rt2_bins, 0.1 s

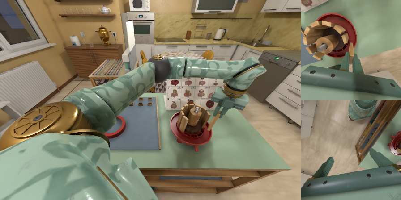R 390 -271 378, 0 0 -100, 0 100 0, 110. L 574 103 214, 0 0 -100, 31 -95 0, 11. Base. Head 50 40. Camera 133 65 563, 49 59 -64, 76 -64 0

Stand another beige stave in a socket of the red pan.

0 128 128 128 128 128 128 0 128 128 125 128 128 128 255 128 128 128 128 128
